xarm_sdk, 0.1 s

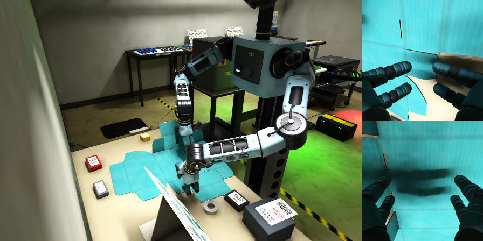R 402 -47 47, -1 0 -100, -2 100 0, 96, tips 19 -56 131, 19 56 131, -19 56 131, -19 -56 131. L 499 186 40, 0 -44 -90, -2 90 -44, 26, tips 19 20 109, 19 -22 109, -19 -24 110, -19 24 110. Base. Camera 773 840 689, -33 -83 -46, -93 37 -1
right.set_servo_cartesian([402.2, -47.2, 47.5, -179.8, -0.6, -178.9])
right.set_gripper_position(728)
right.move_thumb(18.5, -55.9, 130.9)
right.move_index(18.6, 56.0, 130.9)
right.move_middle(-18.6, 55.8, 131.4)
right.move_ring(-18.6, -55.9, 131.3)
left.set_servo_cartesian([498.5, 186.0, 39.7, -153.6, -0.7, -179.1])
left.set_gripper_position(195)
left.move_thumb(18.6, 20.1, 109.2)
left.move_index(18.6, -21.8, 109.3)
left.move_middle(-18.6, -23.7, 109.5)
left.move_ring(-18.6, 23.6, 109.6)
base.move(0.0, 0.0, 0.0)

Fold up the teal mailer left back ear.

right.set_servo_cartesian([401.5, -46.4, 16.7, -180.0, -0.3, -178.9])
right.set_gripper_position(726)
right.move_thumb(18.6, -55.7, 131.3)
right.move_index(18.6, 55.9, 131.0)
right.move_middle(-18.6, 55.7, 131.5)
right.move_ring(-18.6, -55.8, 131.6)
left.set_servo_cartesian([505.2, 194.1, 14.6, -152.0, -0.2, -178.9])
left.set_gripper_position(124)
left.move_thumb(18.6, 15.0, 108.7)
left.move_index(18.6, -16.2, 108.9)
left.move_middle(-18.6, -16.7, 108.9)
left.move_ring(-18.6, 16.3, 108.8)
